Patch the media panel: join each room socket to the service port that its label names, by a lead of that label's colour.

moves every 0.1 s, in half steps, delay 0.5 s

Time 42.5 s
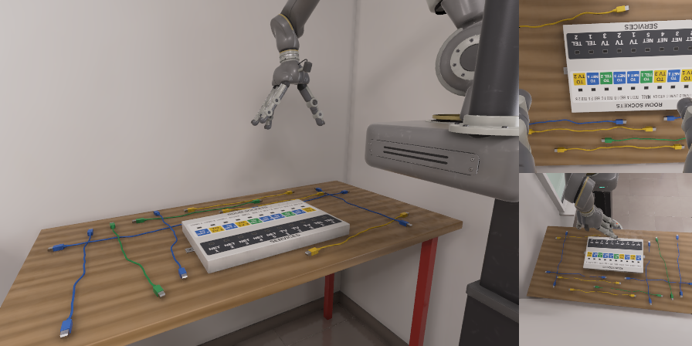C513 R523510474509598483408501462152t500407676i530618663m500590678r470618663e568395416

R483502490494500499500
hold
Ri500505496r500505496
Ri500505496r500505496
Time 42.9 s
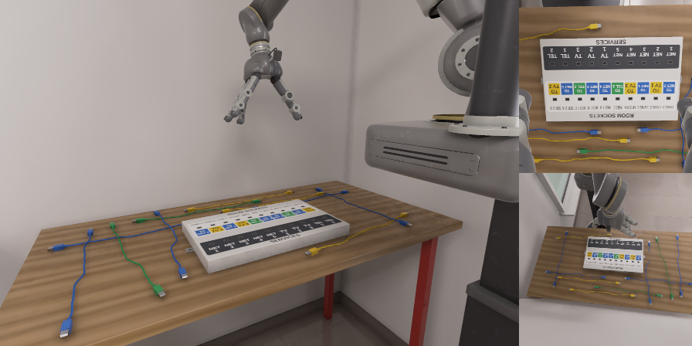C513 R505507464514596475409502459152t500407676i530616665m500590678r470616665e558399417

hold
hold
R506508508t500505500m500495500
R511514514t500512500m500488500
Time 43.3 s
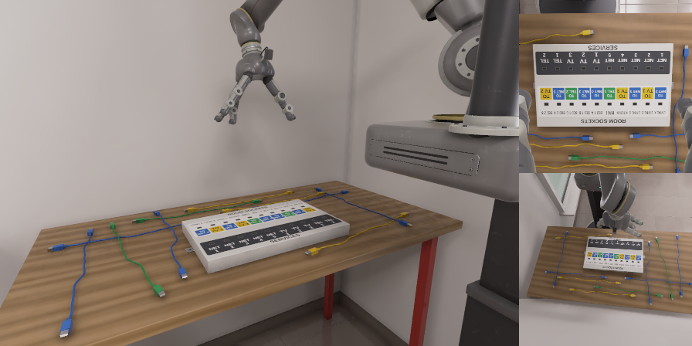C513 R503507463514595472409502459152t500407676i530621661m500590678r470621660e556400418

R508510511
R504502505t500510499m500490499
Rt500508499m500489499
Rt500507500m500489500
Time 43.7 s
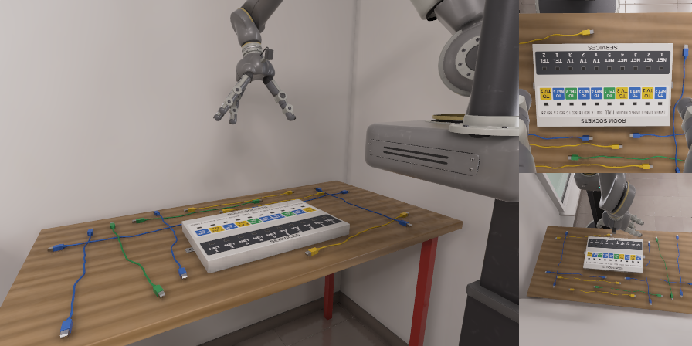C513 R504508464514595472409502459152t500410676i530625657m500587679r470623659e556401418

Rt500507500m500488500
R500496500t500507500m500487500
R500484500t500507500m500488500e497484500
R500468500t500508500m500488500e497466500
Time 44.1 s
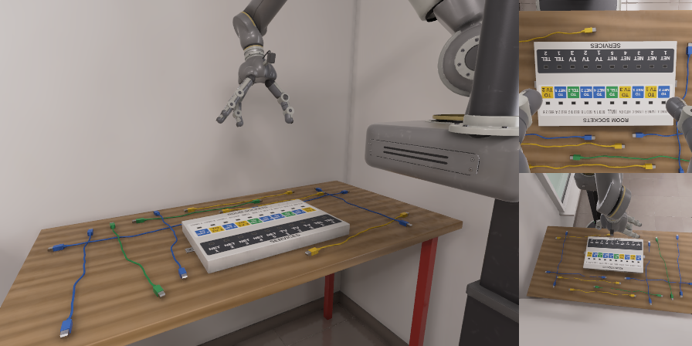C513 R505509465514595472409502459129t500422676i530625657m500574678r470623659e556401419

R500456500t500508499m500488500e500456500
R502448499t500509500m500488496e502456499
R500450500t500509500m500488491e502458499
R500458500t500510500m500487484e500460500
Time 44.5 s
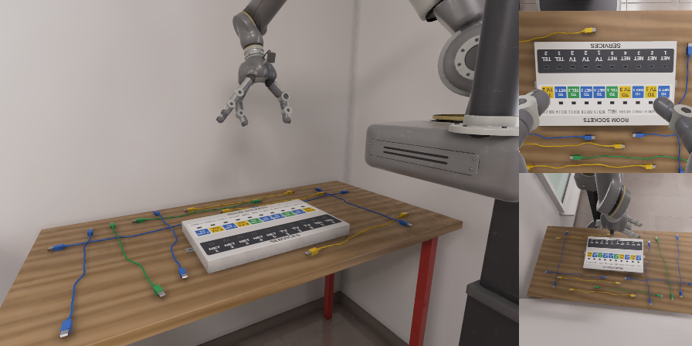C513 R504506465514595472409502459104t500430676i530625657m500557678r470623659e556400419

R500460500t500510500m500488486e498460501
R500458500t500510500m500489491e498460501
R500466500t500510495m500490496e497462502
R500480500t500512490m500494499e495470504
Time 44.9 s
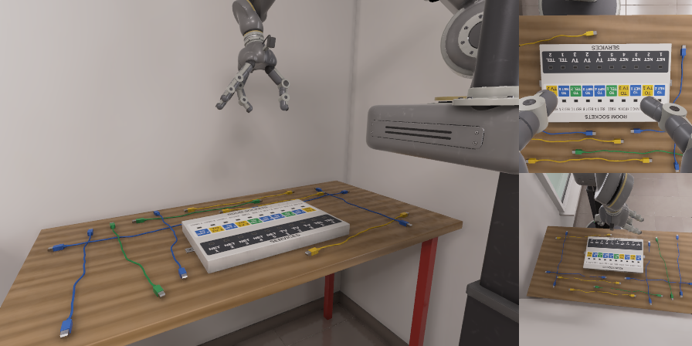C513 R505495465514595472409502459079t500440676i530625657m500542672r470623659e556390419

Rt500512486m500495500
Rt500513485m500495500
R502500499t500511490m500495500
Rt500508495
